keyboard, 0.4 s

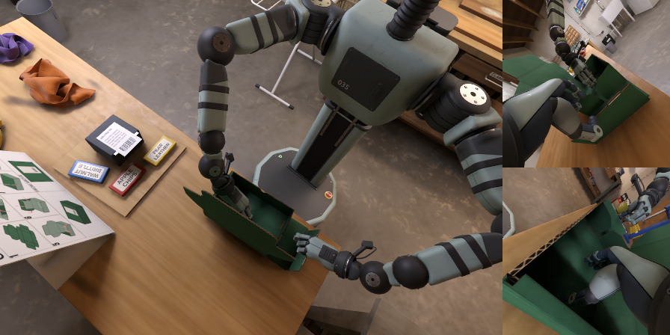R 42 791 247, -4 100 -7, 81 -1 -58, 73, tips 11 -4 104, 17 82 106, 3 82 105, -11 83 102. L 231 733 121, -29 94 16, 81 33 -49, 26, tips 13 -14 89, 13 -68 91, 5 -37 62, -8 -34 56. Base. Camera 805, 10 89 44, 99 -11 0

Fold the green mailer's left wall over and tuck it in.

L> d30 f14 s20 k2 q1 l1 z4 thumb 0 3 1
